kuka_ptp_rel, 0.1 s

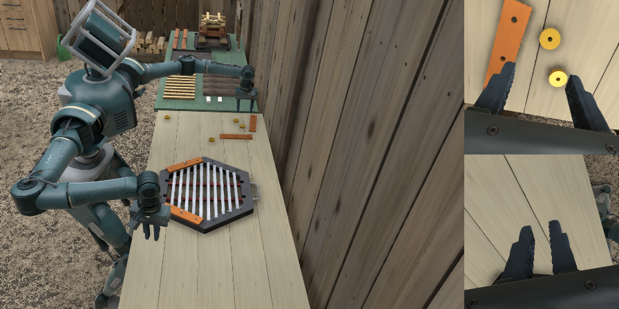R joints 98 88 -94 110 -88 93 -69, 365 -444 140, -1 1 -100, -100 -1 0, 18. L joints 84 54 -84 52 87 -88 -81, 546 501 92, 1 -1 -100, -98 -21 0, 56. Torso joints 375. Base. Camera 658 -1190 1037, -7 80 -59, 99 14 7

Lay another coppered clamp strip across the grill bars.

R: PTP_REL {A1 -0.04, A2 0.04, A3 -0.04, A4 -0.11, A5 0.01, A6 -0.08, A7 -0.15}
L: PTP_REL {A1 0.05, A2 0.02, A3 -0.02, A4 0.17, A5 -0.05, A6 -0.05, A7 0.16}
SET_base({forward -3.7, left 15.8, turn_left -1.10})
